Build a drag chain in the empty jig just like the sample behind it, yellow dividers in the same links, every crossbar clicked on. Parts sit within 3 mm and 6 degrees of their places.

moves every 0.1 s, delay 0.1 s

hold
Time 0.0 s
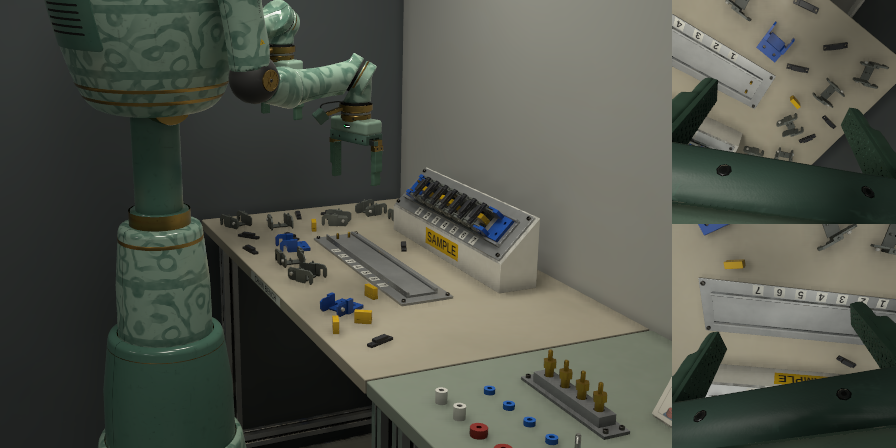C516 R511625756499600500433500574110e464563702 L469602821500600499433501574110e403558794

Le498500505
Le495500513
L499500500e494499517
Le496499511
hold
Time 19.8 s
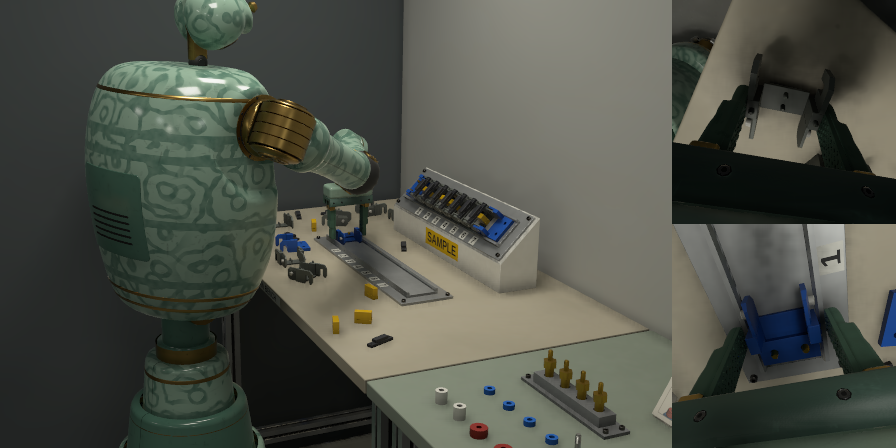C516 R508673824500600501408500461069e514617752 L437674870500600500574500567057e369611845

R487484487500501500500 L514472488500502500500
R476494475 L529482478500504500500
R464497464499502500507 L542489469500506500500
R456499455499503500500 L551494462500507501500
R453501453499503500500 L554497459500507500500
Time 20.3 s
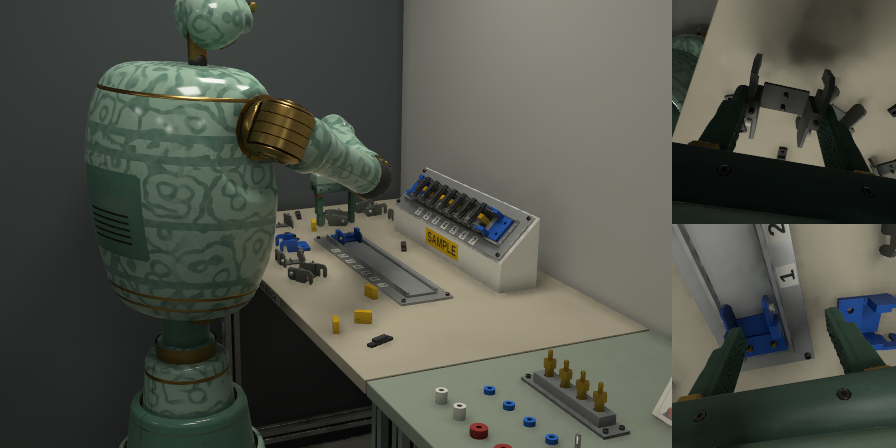C516 R496666813500600502407501463076e522622743 L451663860500600500578500562057e382611848

R454503453498502501500 L555499458500507500500
R458505457498502501500 L555499459500507499500
R468507468 L556499458500508499500
R480508480 L555500458501508499500
R490505490 L555500459501507499500
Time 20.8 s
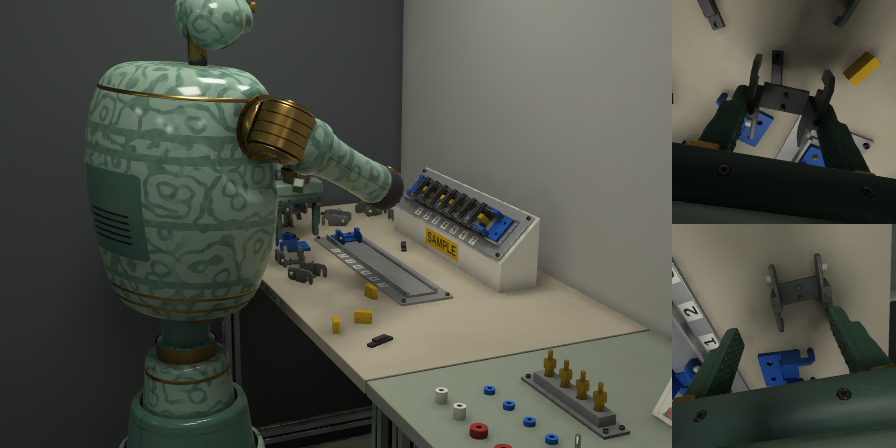C516 R476669792501600501406501467076e524625739 L481663838500600500586501551057e412613844

R496502496499501501500 L555500459500507499500e556504473
L553500460500507499500e554503469
L548501463500506499500e547501468
L536502473500505499500
L522503484
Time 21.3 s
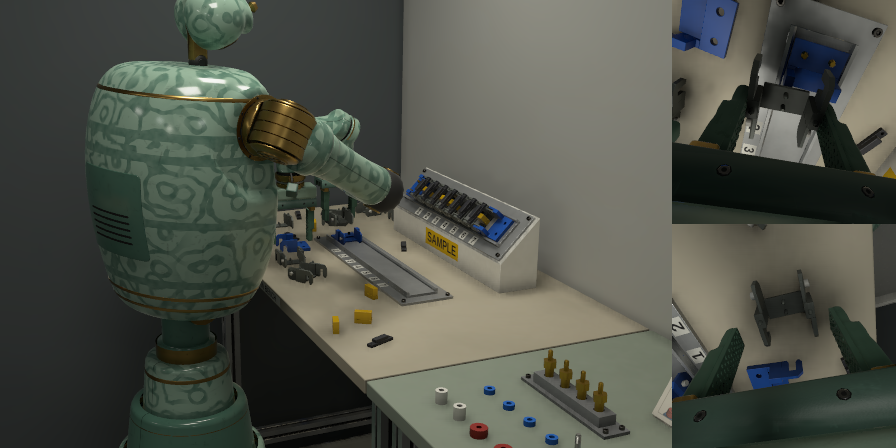C516 R475670791500600500405500468076e524625739 L508663818499600500591501541057e438614829

L510502493500501499500
hold
hold
L499500500
hold
hold
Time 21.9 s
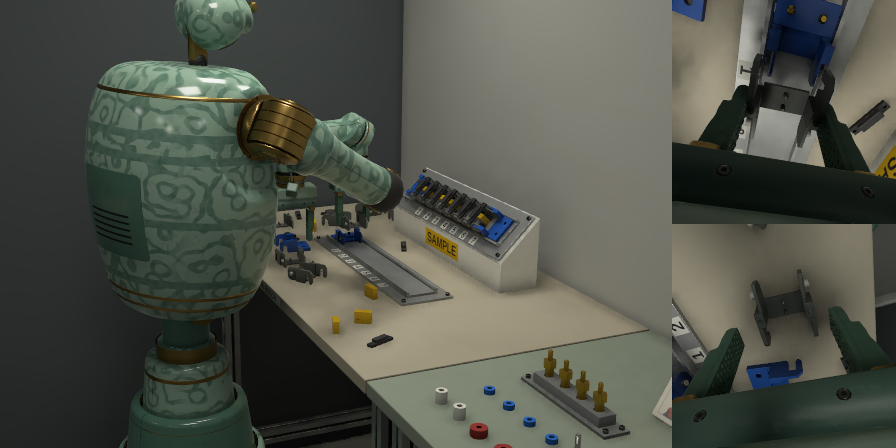C516 R475670791500600500405500468076e524625739 L512664815500600500592500539057e440614827

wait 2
L499500500
hold
L500500500
hold
R500502500 L502500500
R499506500500499499500e496508498 L505500499501501499500
R499510499 L505504499
R499510499 L503510499501502500500
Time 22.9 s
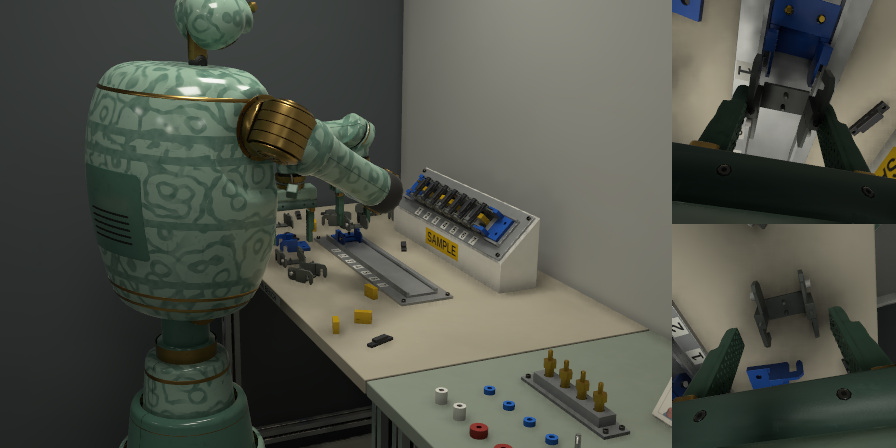C516 R475672791500600500406500467076e523628738 L513665815500600500592500538057e441614826

R500512499 L500514499500502500500
R500516500 L500514499
R500517500 L499511499
R500512500 L498508499
R500507499 L497509499
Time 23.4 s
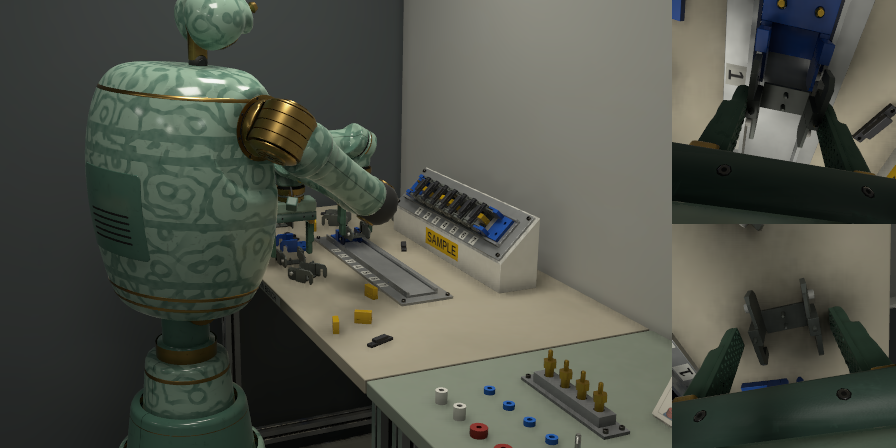C516 R475679790500600500406500467076e521632736 L513671815500600501593500536057e441618824

L499510500500498500500
R499501500500500500460 L501510499
R500500500500500500460 L501509499
R500500500500500500460 L500507500
R500500500500500500490
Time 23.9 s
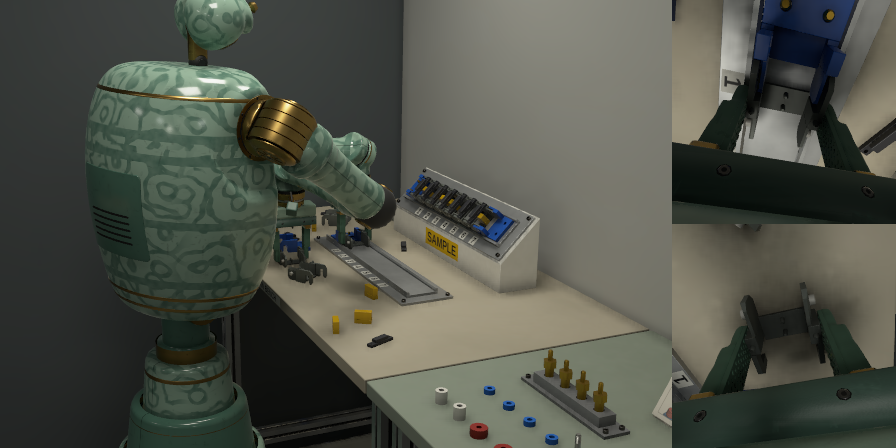C516 R475680790500600500406500467057e521633735 L513676815500600501593500538057e441620823

R500500500500500500490
R500500500500500500490
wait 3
L500501499500499500510
L500500499500499500512
L500499500501500500500
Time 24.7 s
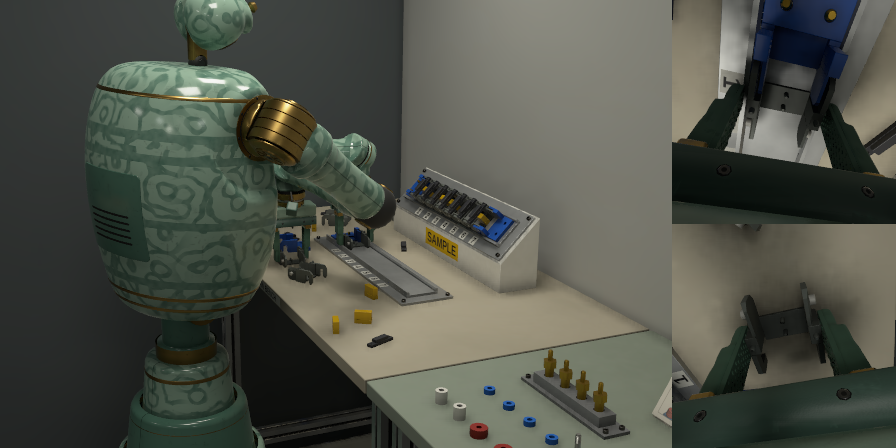C516 R475680791500600500406500467057e521633736 L513677815500600500592500539069e441620823

R499497499 L500496500
R499482499 L499482500
R501467500e509480509 L499469501
R507464502 L497472507500501500500
R515470505500499500500 L492485513500503500500
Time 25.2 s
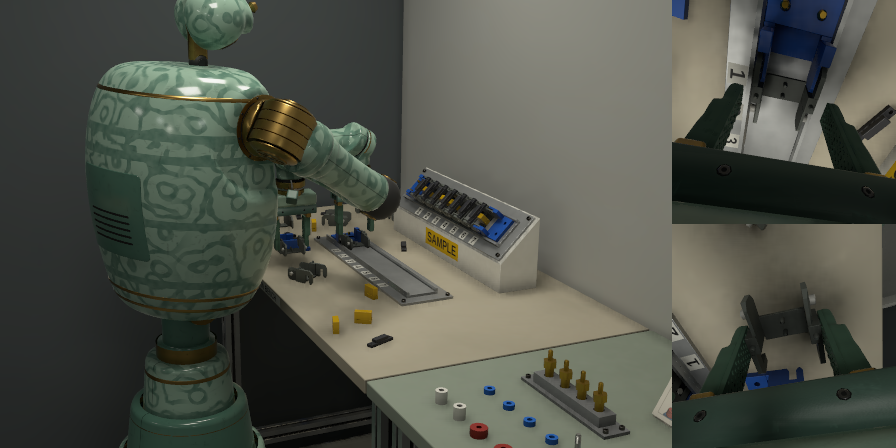C516 R476670791501600500406501467057e524626738 L513667816500600501593499538069e441615826

R530480510500498500500 L485494526500505500500
R544488514500498500500e514492492 L479497537499507501463
R553494517500498500500e511498490 L475498544499508501500
R558497518500498500500e508500491 L474499547499509500500
R556500518500498500500 L473499548500510500500
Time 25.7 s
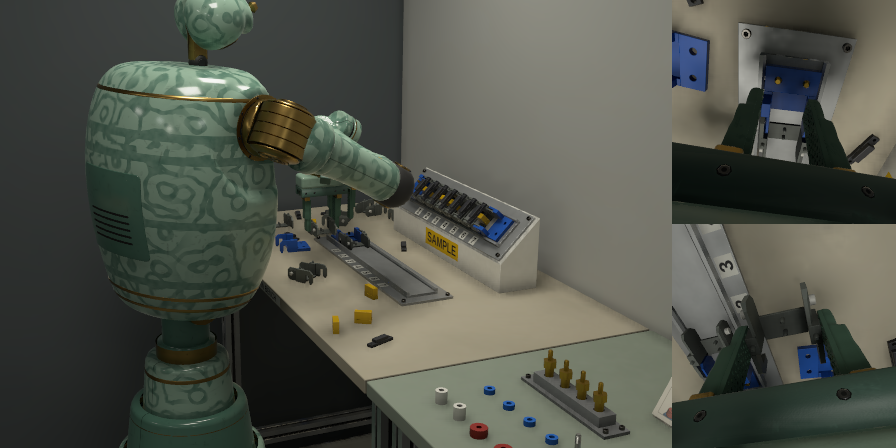C516 R498664799499600499407499463057e530622735 L502665835501600500597500526032e429615835

R551502516501498499500 L473500548500510501500
R538503511 L474501546500509501500
R524504507501499499500 L476503542500508500500
R510503503 L482505531500506500500
R502501501 L489506519500503500500
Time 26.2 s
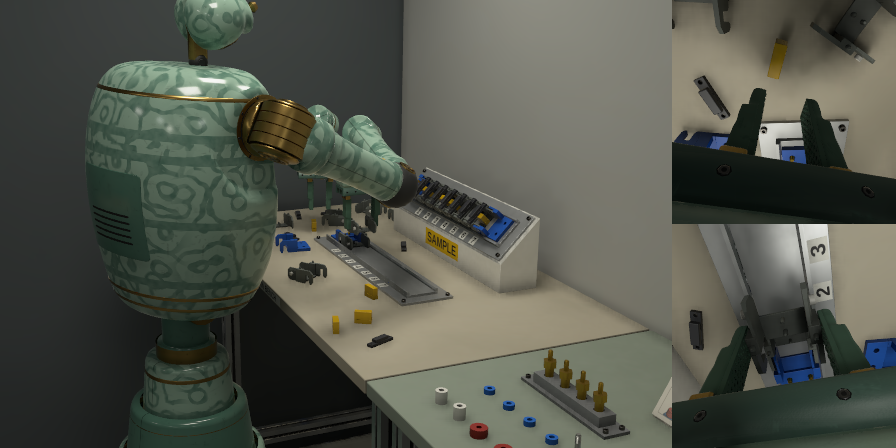C516 R516666804500600500408500461057e531621734 L489667857500600500599500510032e419615841

L495504509
hold
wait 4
R499499500 L500499499
hold
L500499499
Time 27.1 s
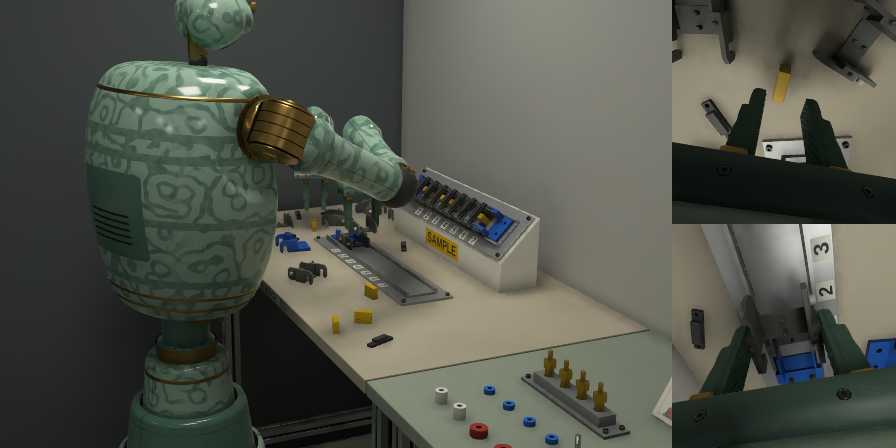C516 R516665804500600500408500461057e531621734 L488668859500600500600500510032e418615841

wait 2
R501507499500501500500 L499509499500501500500
R501515499499503500500 L498519499
R501517499 L497523499
R500514499 L499520500
R499510499 L500515500
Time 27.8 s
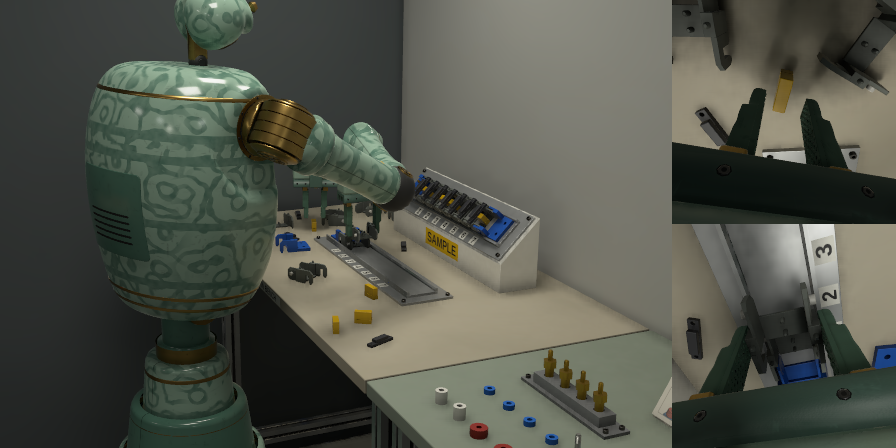C516 R516671804500600499407500463057e529624734 L487675859500600500600500509032e418619839

R497508499 L500509499
R498509499501499500500 L500504499
R499511500500498500500 L499502500500500500468
R501510500500498500500
R500508500
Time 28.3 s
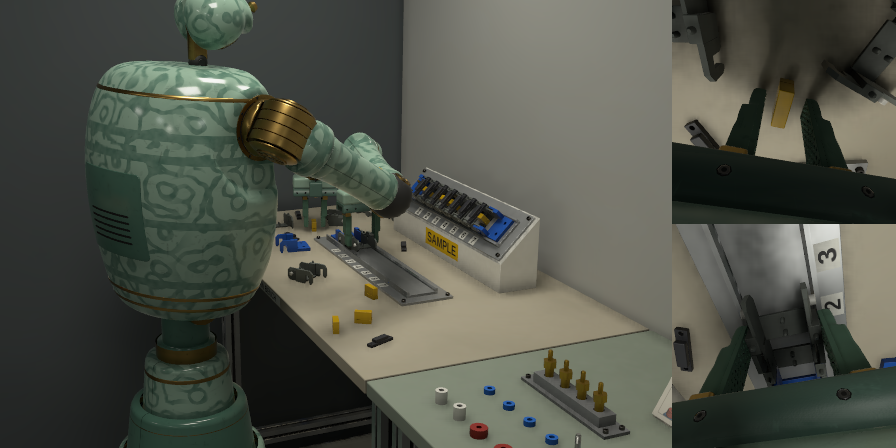C516 R515677804500600499408500462057e528627733 L487679859500600500600500509011e418620838

R500505500
hold
hold
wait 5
L500500501
hold
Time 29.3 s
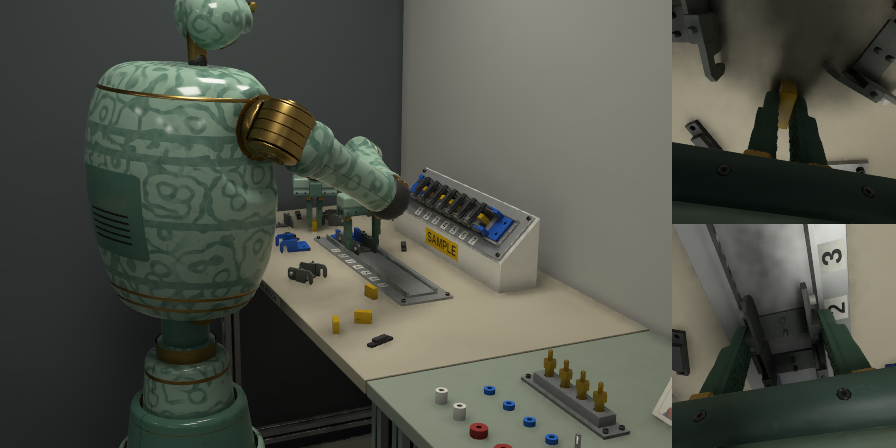C516 R516678804500600500408500461057e528627733 L487679859500600500600500509011e418621838

hold
hold
R500501500500500501510
R500499500500500501512
R499498500
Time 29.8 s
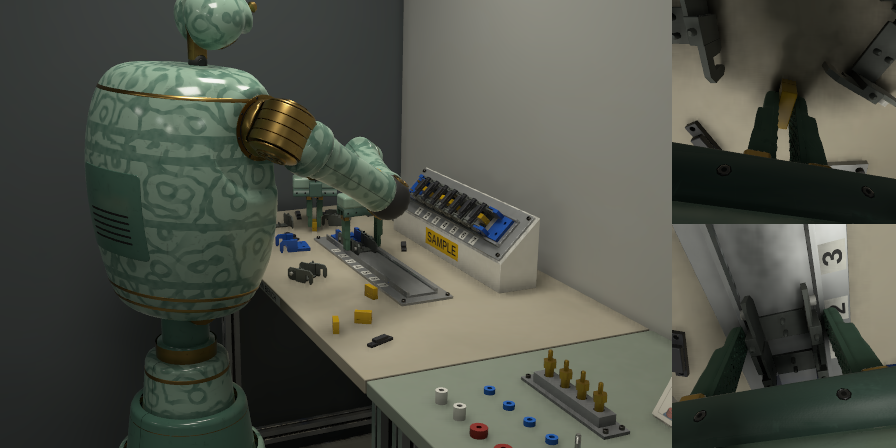C516 R516678804499600499408499461069e528627733 L487679860500600500600500509011e418620838

R499495499e499502500 L499497500
R499482499 L499483500
R499468499 L500467499
R496472494500498499500 L504463493500499500500
R491486487500495500500 L507471486500497500500
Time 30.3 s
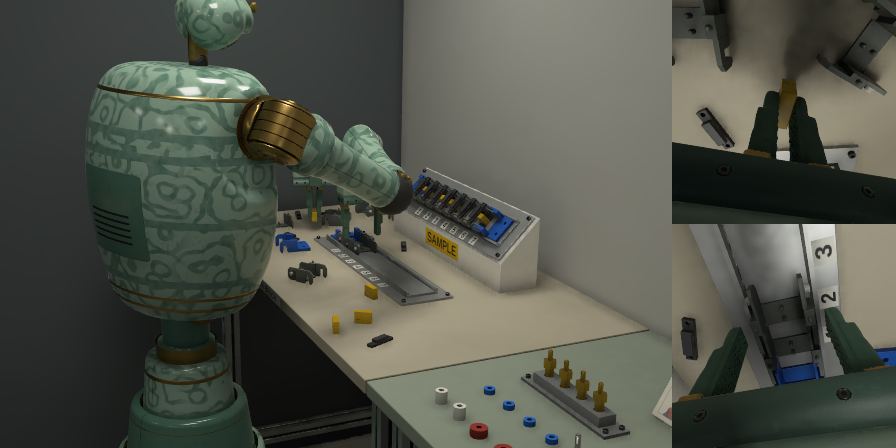C516 R515668803500600500408500460069e530624734 L488669859500600500600500509011e417616841

R482494477500490500500 L514480474500495500500
R474497467500485500507 L521487463500493501500
R468499459499482500500 L525494454500491501500
R466500456499481500500e508507479 L527498451500490500500
R464500455499481500500e505507481 L527500451500490499500
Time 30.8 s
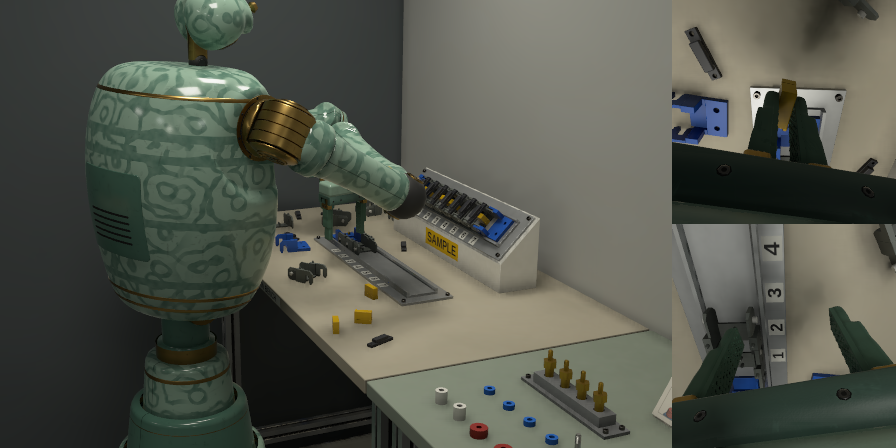C516 R502666786500600501422501438076e536626724 L499663839500600500597500523011e427614837

R464501456499481500500e504506483 L526500452500491499500
R466503457499482500500e503505486 L525500453500491500500
R469504461499484500500e501506489 L524501457500492500500
R477506471499488500500e499507492 L518502468500494499500
R485507481499492500500e497507494 L511503481500496499500
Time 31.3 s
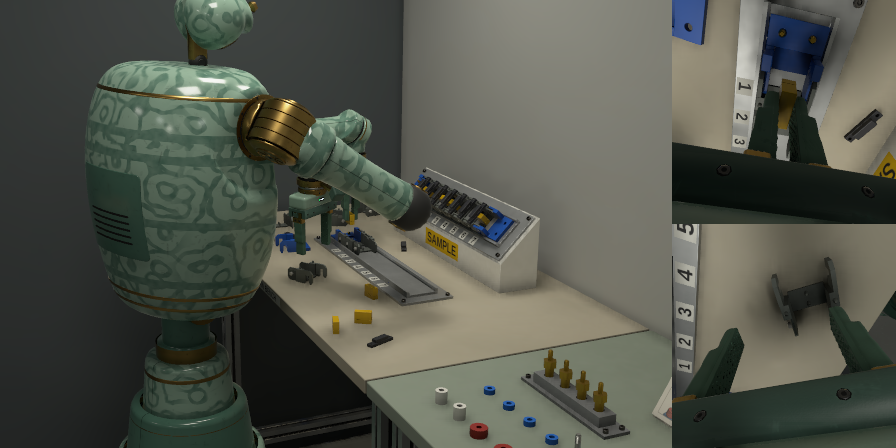C516 R486668766501600501443501418076e537629717 L512663817500600500593500537011e440613827

R492504491e498505497 L504503492
Re499502499
hold
R500500500 L500499500
R499502500 L500501500
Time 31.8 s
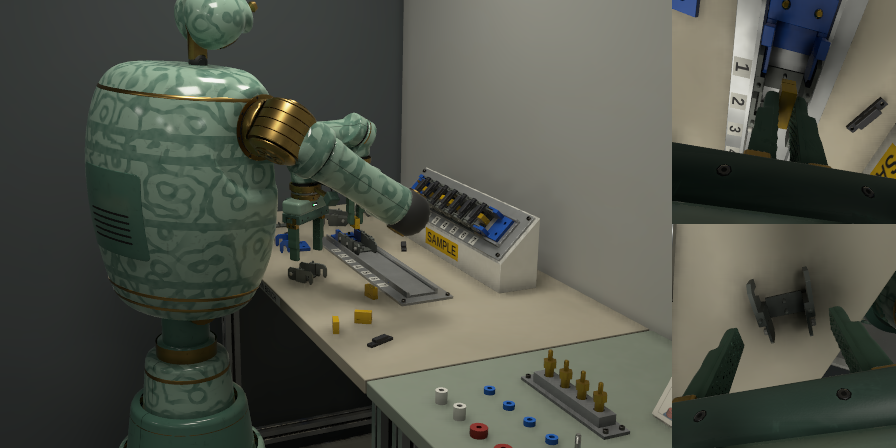C516 R484669764500600500446500416076e536631716 L513664815500600500592500539011e442613826

R499510500 L500508499
R499518500499499501500 L499515499500501500500
R500522499 L499518499
R500520499500500500500 L500517499
R500514500 L500512499
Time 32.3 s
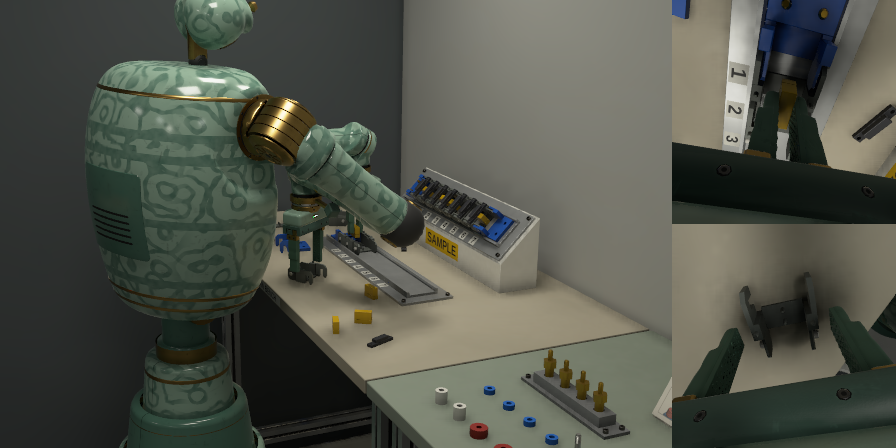C516 R484678764500600499446499416076e532637712 L513671815500600500593500538011e441617824

R500509500 L500508499
L500505500
R500502500500500500460 L500505500
R500501500500500500460 L500504500
R499500500500500500460 L499504500
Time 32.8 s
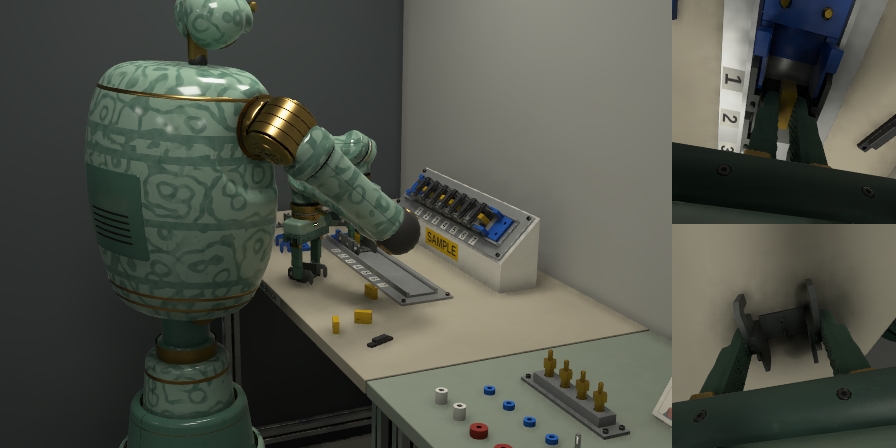C516 R484680764500600499446499416057e531639710 L513675815500600500593500538011e441619823

R499500499500500500490
R500500500500500500490
R500500500500500500490
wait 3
L499501500500500500510
L499500500500500500506
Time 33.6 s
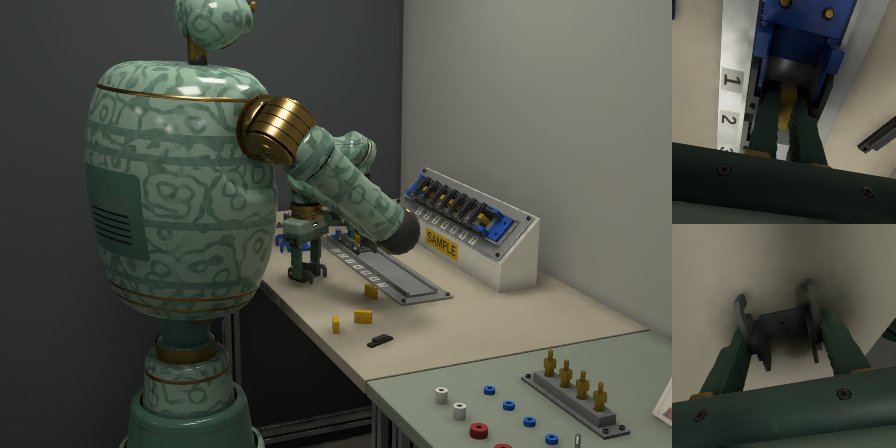C516 R484680764500600499446499416057e531639711 L513675815501600500593500538016e441619823

hold
hold
hold
R500497500 L500496499
R500483499 L500482499
R500468500500499500500e514479515 L499469501
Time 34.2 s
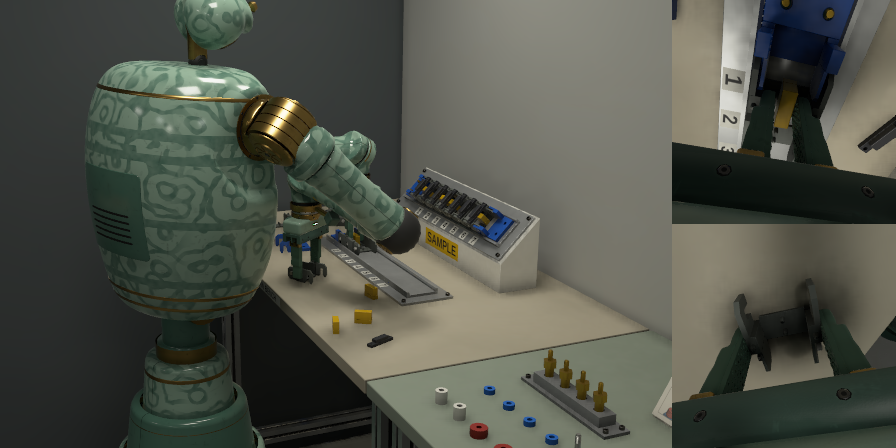C516 R484677764500600499446499416057e533637712 L513673815500600500592500538017e441618824

R502464502500494500500e514476516 L493474503500503500500
R505470505500487500500 L483488507500506501500
R511480510500475500500 L468496513499512501500
R517488515499464500500 L455499519499517501528
R521494518500457499500 L446500523499520501500
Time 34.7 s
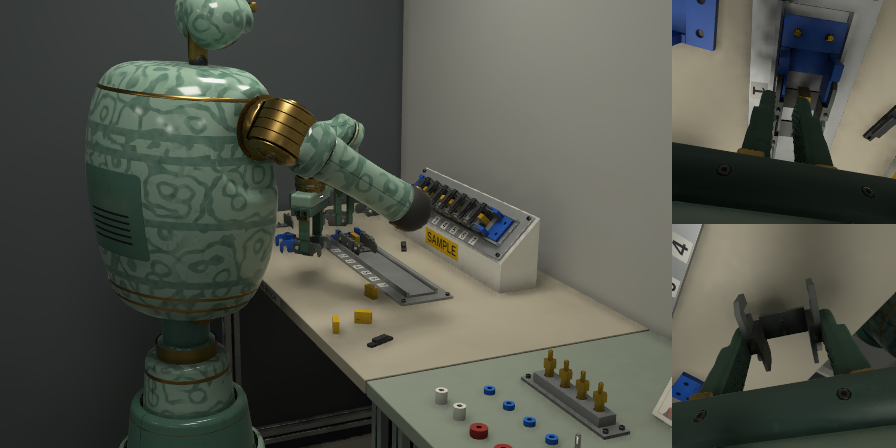C516 R489664768499600499478499402057e537628717 L501665820501600500597500523032e430616834

R522497519500455499500e500499501 L442500524500522501500e445508525
R523499519501454499500e501499502 L441500524499523501500e442508521
R524499519501453499500e502497503 L441500525499523501500
R524500519501452499500e498502503 L440501525499522501500
R524500519500452499500e497500504 L441501524500522501500
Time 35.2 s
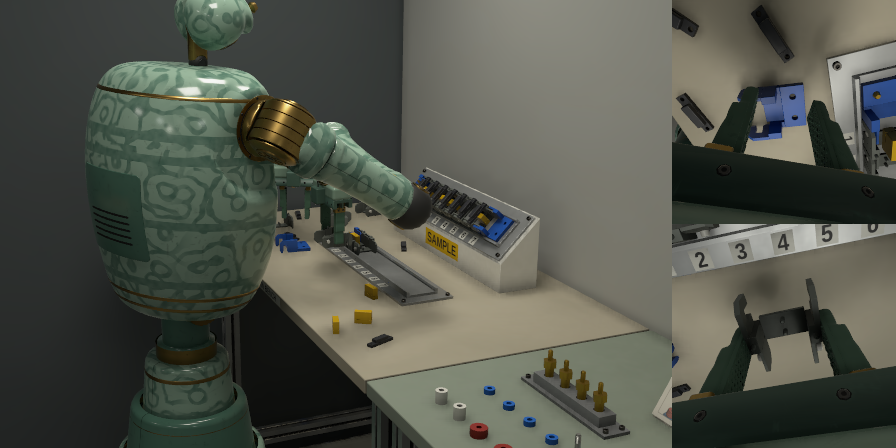C516 R501664778500600500558500419057e537628719 L471665833501600500599499483045e399619844

R523500518500452500500e497499505 L443502523500521501500
R523499519501452500500e498499506 L448503522499520501500
R523500519501453499500e496501507 L462506516499515501500
R523500519501453499500e496500509 L476507510500509501500
R522500518501455499500 L489505504500504501500
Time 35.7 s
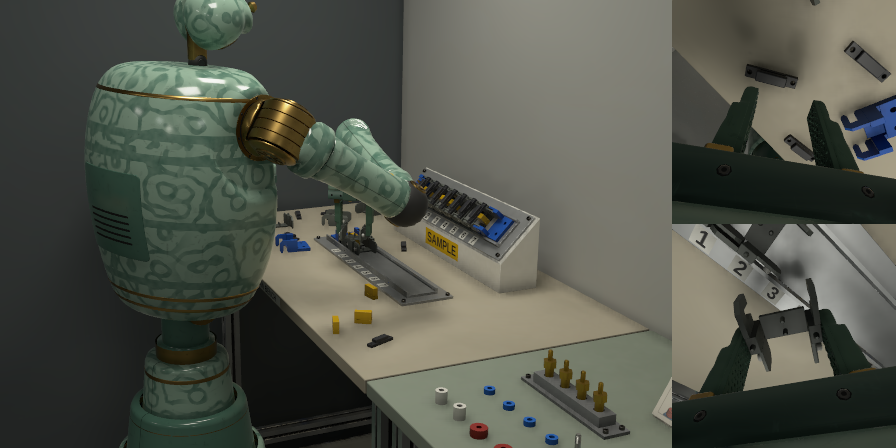C516 R513664788500600499600500492057e535628722 L448667842501600500589500455045e376618844

R520502516501459500500 L496502501
R515503512500469500500e495500507
R509504507500480499500e499498504
R504502504501491499500
hold
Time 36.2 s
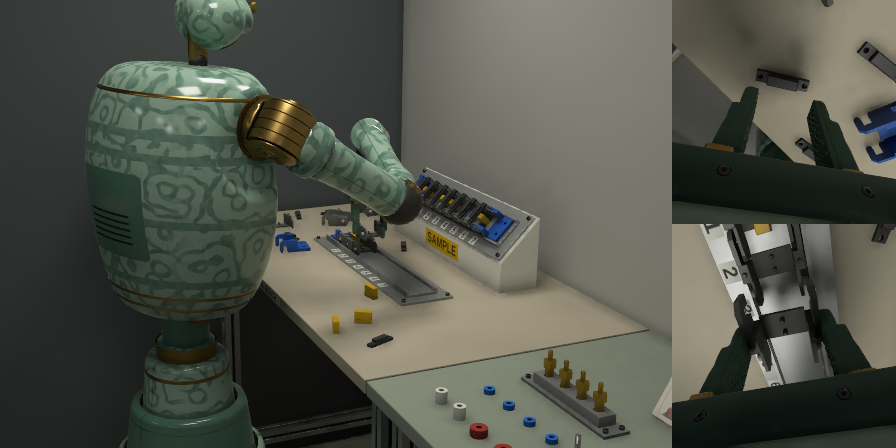C516 R520666794500600500592500539057e533628726 L447668842500600500589500454045e375618844

L500499500
R499500499500500500500
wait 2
R500507500500501500500 L499510500500501500500
R500514500500502500500 L498520500
R500516500500502500500 L499524500
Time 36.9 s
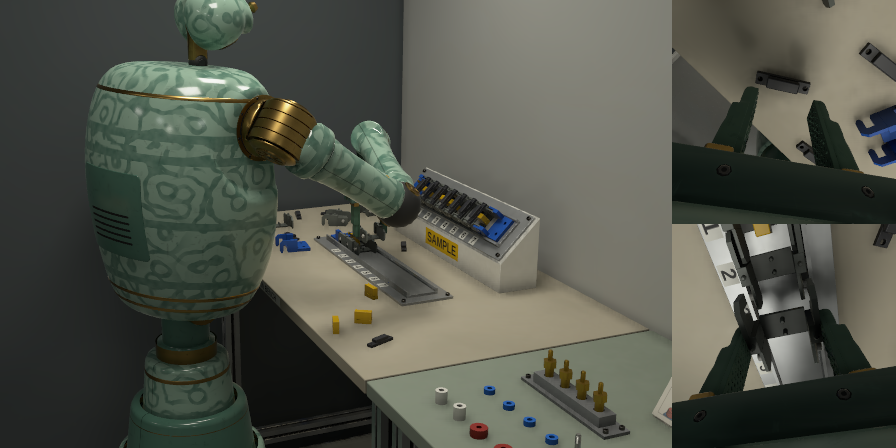C516 R520669794500600500593500538057e531630725 L447672843500600500588500453045e375620843

R499513500 L500521500
R498510499 L500515499
R497509499 L500509499
R498511499500499500500 L500505500
R501510499500498500500 L500503500500500499460
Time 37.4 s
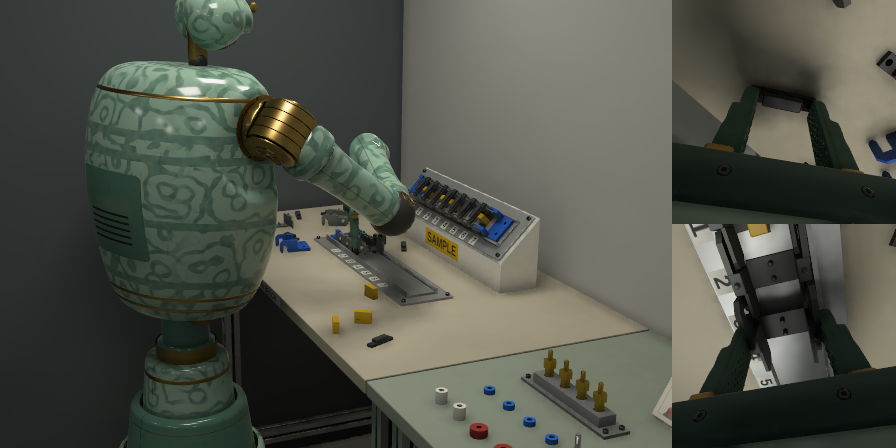C516 R519675794500600500593500537057e529634724 L447679843500600500588500453045e375624841

R501510499 L499500500500500499460
R501508499501499500500 L499499500500500500460
R500505500 L500500500500500500490
L500500499500500500490
L500500500500500500490
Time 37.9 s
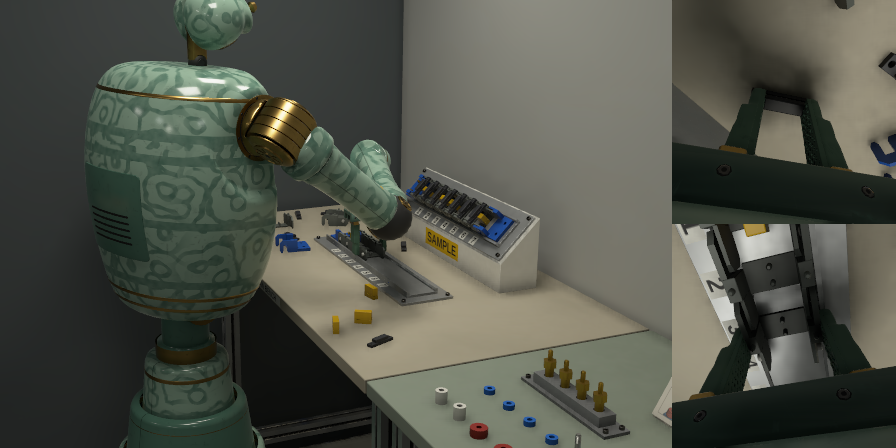C516 R520677794500600500592500539057e528635724 L447680843500600500588500453033e374624841

hold
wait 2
R500501499500500500510
R500500499500500500512
R500499500
R500496500 L500496499
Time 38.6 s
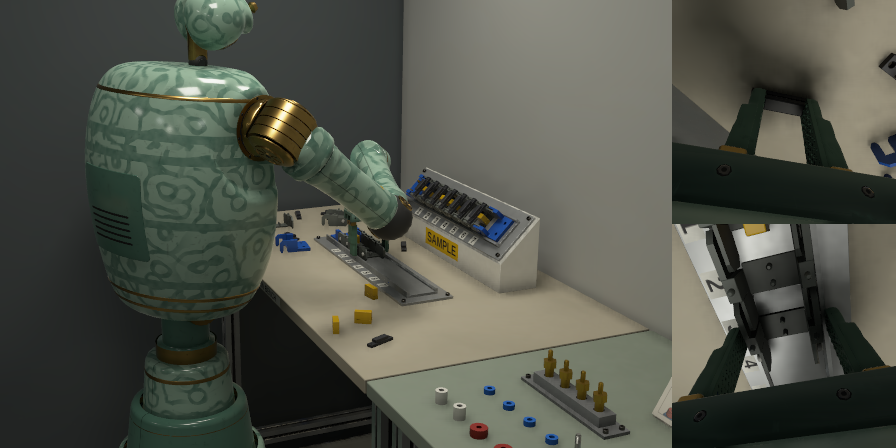C516 R520678794500600499592501539069e528635724 L447680843500600500588500453033e374624841

R500481500 L500482499
R500468498 L501467499
R499472492 L507465496500498500500
R499485482500499500500 L516471491500494501500
R499494465500498500500e514501471 L533481482500488501500
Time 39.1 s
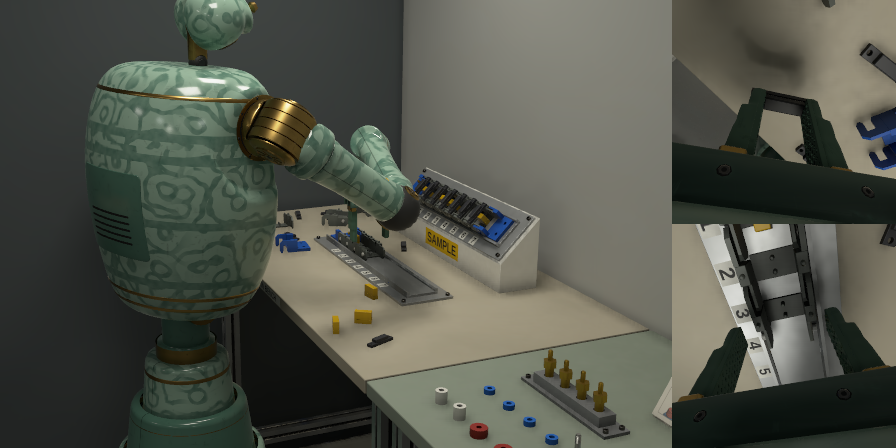C516 R519668792500600500592500539069e534630722 L449668842501600500589499455033e378618844

R500498450500497500463e516503456 L548487474501483500500
R500499439500497500500e517501446 L557494468501479500500
R499500435499497501500e515498441 L560497466501478500500
R498501434499497501500e511496439 L561499466501477499500
R498501434499497500500e506494437 L562499466501477498500
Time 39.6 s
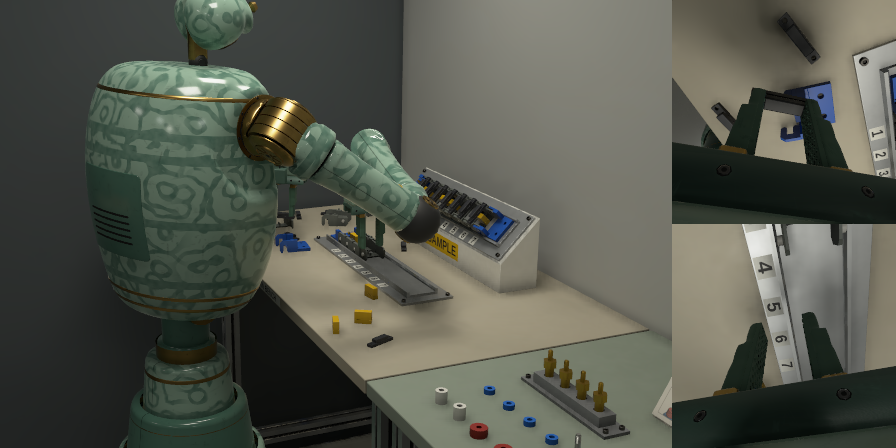C516 R520667764500600501590500544032e542630694 L476663827499600500599501487033e410617843

R498502436499497500500e500493437 L562500465501477498500
R498504441498497500500e495491441 L562500465501477499500
R498506456 L560501467501478499500
R499507473499498500500 L555501470501480498500
R500505487 L540503478500485498500
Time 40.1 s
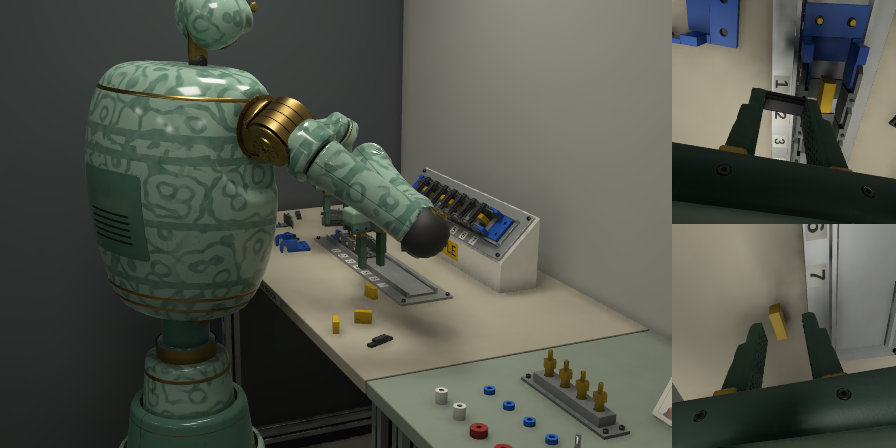C516 R519668736500600500588499548032e540627667 L508664810498600500596502528033e441614826

L525504486500491498500
L511503494
L503501498
hold
L499500500500499500500
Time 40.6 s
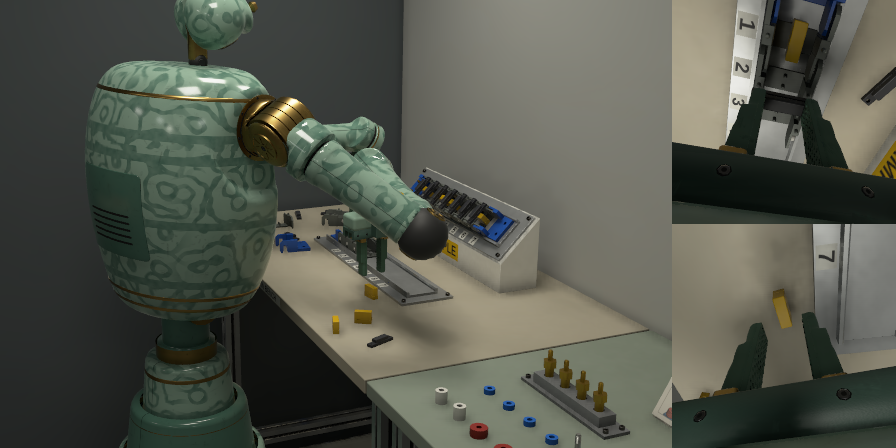C516 R519669734500600500587500549032e540627666 L517665804500600500592500538033e447613821

hold
hold
R499510499500498500500 L499505501499501500500
R498519499500497500500 L499510501499502500500
R499522499 L499511501
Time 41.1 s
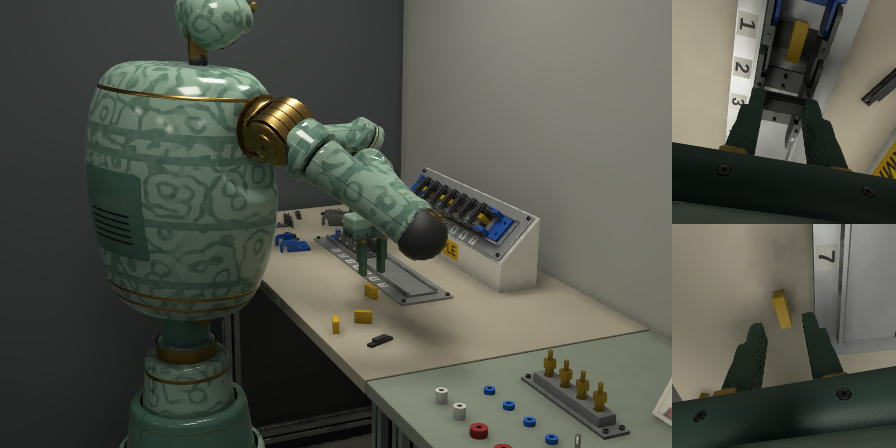C516 R519672734500600500586500550032e538629665 L517666805500600500592500538033e446614820

R500520500500499500500 L500509500
R500515500 L500511500500500499500
R500509500 L500513500
R500505500 L500514500
R501503501500500500468 L500512500
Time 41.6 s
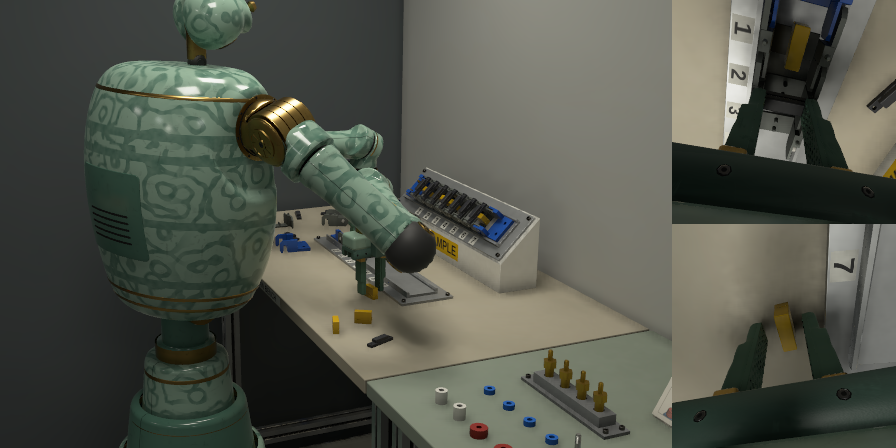C516 R518680734500600500586500552032e534632664 L517669805501600500593499537033e446616820

L500504500
L500496500
R501500500 L500495500
hold
hold
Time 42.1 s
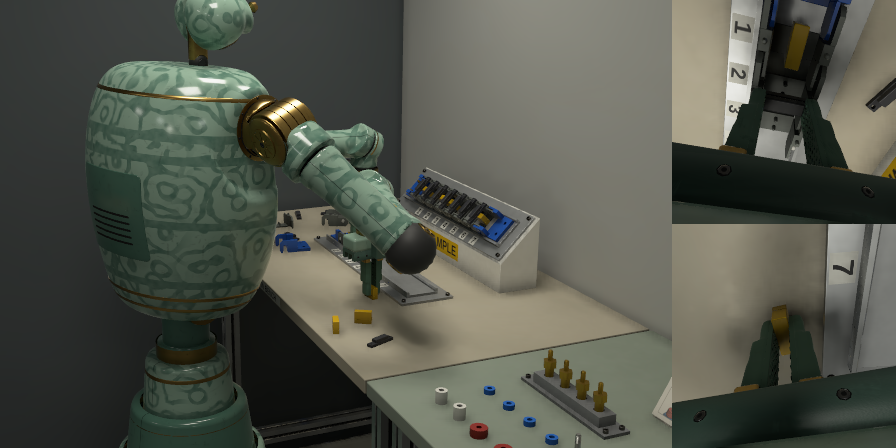C516 R519680734500600500586500552011e534633664 L517668805500600500593500538033e446615820

L499498500
hold
hold
hold
L500502499
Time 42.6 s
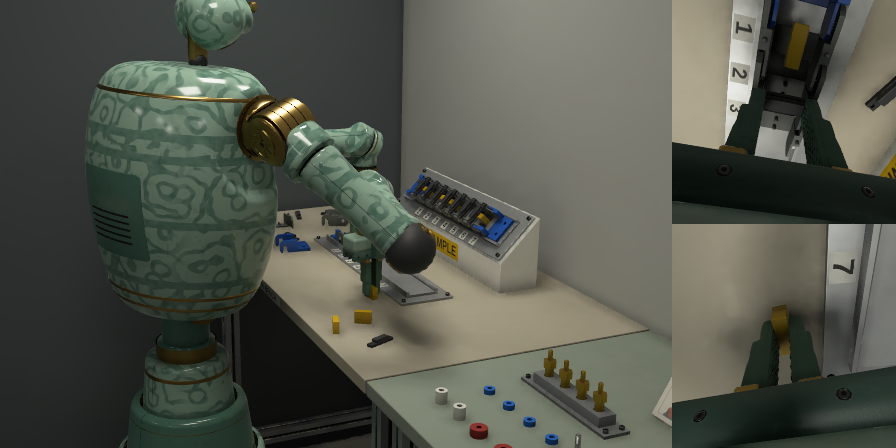C516 R519680734500600500586500552011e534633664 L517668805501600500593499538033e446615820

L500504499500500500510
L500503499500500500508
R500497500 L500499500
R499483500 L500490500
R499468501 L499482501500499500500
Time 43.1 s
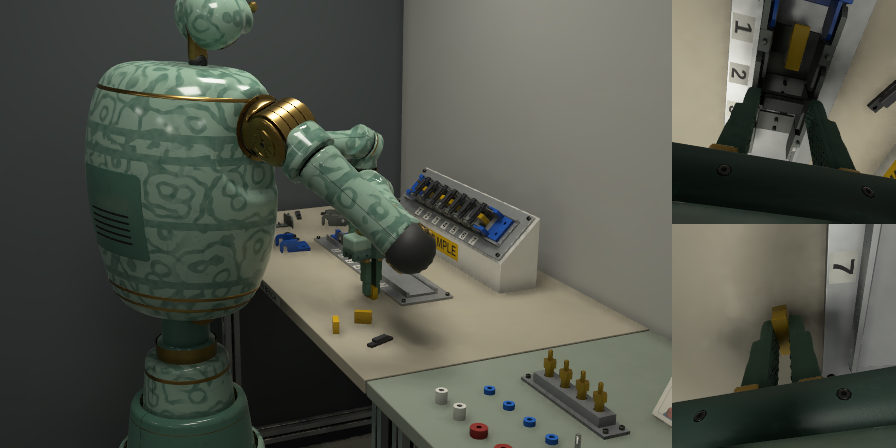C516 R519679734500600500586500552011e536631664 L517669805500600500593500538041e446615820

R500464507 L495486504500494500500
R500470517500501501500 L489495509500487500500
R500480535500503501500 L479500517500474500500
R501488551500504500500e509506558 L470501525500463500504
R501493561500504500500e503508565 L464502530500455500500
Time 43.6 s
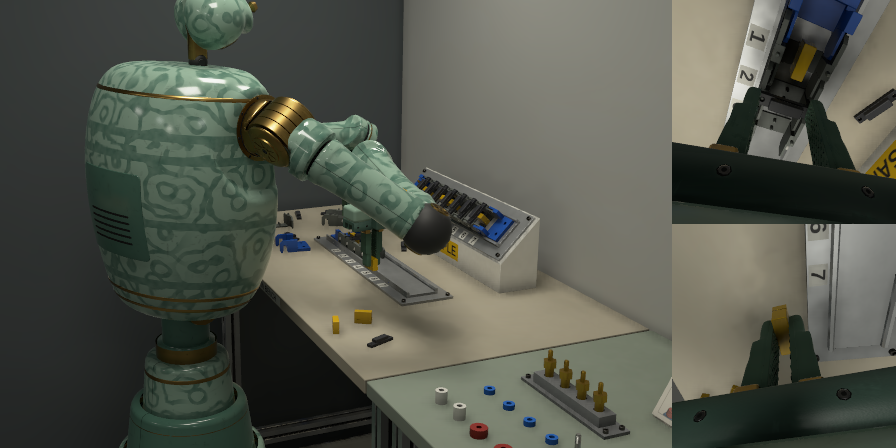C516 R519665744500600500587500549011e543627682 L511664810501600500579499561042e439613829

R501497564500504500500 L461502532500452501500e463499529
R501499565501504500500 L461501531500451501500e462497526
R501499565501504499500 L460501531500450501500e461494524
R501500563501504499500 L460501532500450501500e460492522
R501501557502504500500 L461501532500451501500
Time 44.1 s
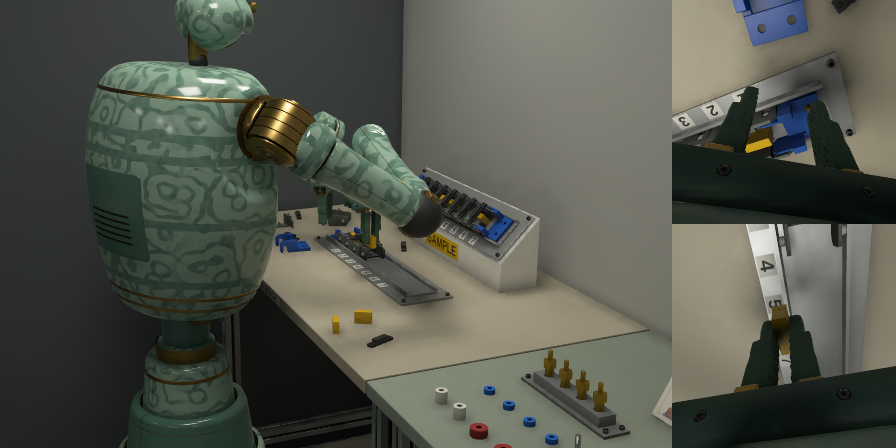C516 R520664778500600498590501543011e538628715 L491665826501600500504500600045e418611843

R500503542502503500500 L463503530500453500500
R500504526 L466504527500457500500
R500503512501501499500 L474506519500468501500
L484506512500480501500
L493505505500490501500
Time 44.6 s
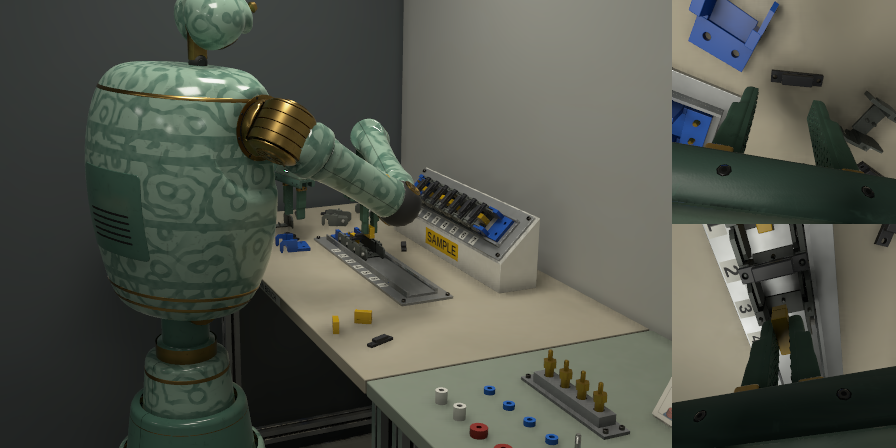C516 R520666794500600499592500539011e532629726 L475667840500600500436500577045e402608848

hold
hold
hold
R500509498 L500509501501501499500
R501518498501501500500 L500519501
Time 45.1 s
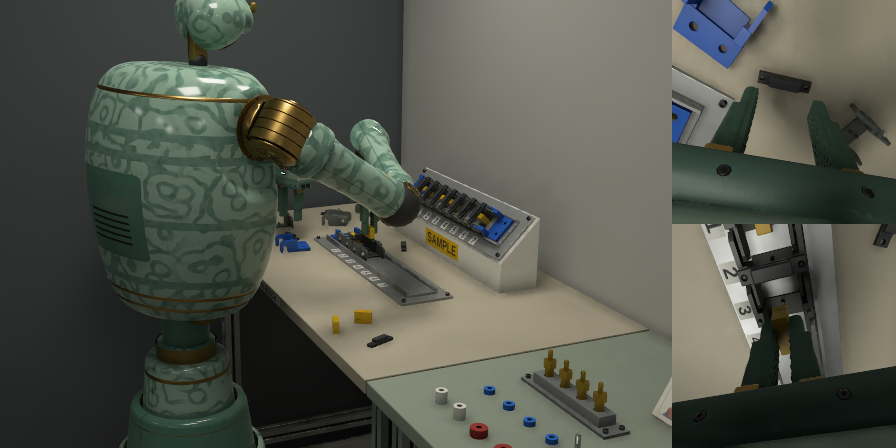C516 R520667794500600500592500539011e532630725 L474669841500600500432500574045e402609848

R500521499 L499524500
R500517499 L499521500
R500512499 L500515499
R500508500 L500510499
R500506500 L500505499
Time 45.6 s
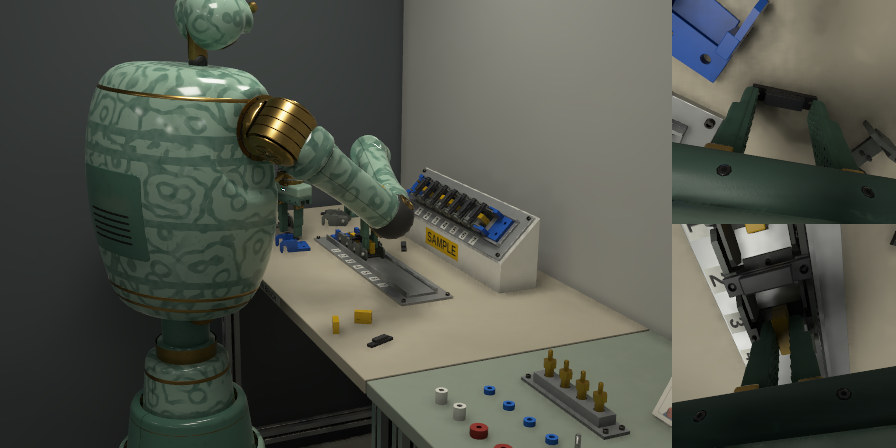C516 R520675794500600500592500538011e528635723 L474679841500600500433500574045e402614846

R500505500 L499502500500500500460
R499504499 L500500500500500500460
R499504499 L500500500500500500460
L500500500500500500490
L499500500500500500490
